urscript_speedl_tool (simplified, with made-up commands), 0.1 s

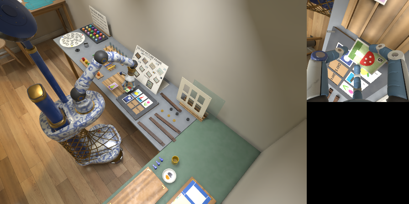R -240 1288 1106, -29 93 -24, 71 38 60, 57, tips 0 -33 146, 34 18 147, -34 17 147. Base. Camera 2186, 0 81 59, 100 0 0

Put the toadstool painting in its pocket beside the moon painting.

speedl(in_tool([-0.197, -0.081, 0.035, 0.13, -0.01, -0.09]), a=5)
rq_move(179)
set_thumb([0.000, 0.000, 0.000])
set_index([0.000, 0.000, 0.000])
set_middle([0.000, 0.000, 0.000])
set_base([0.000, 0.000, 0.00])
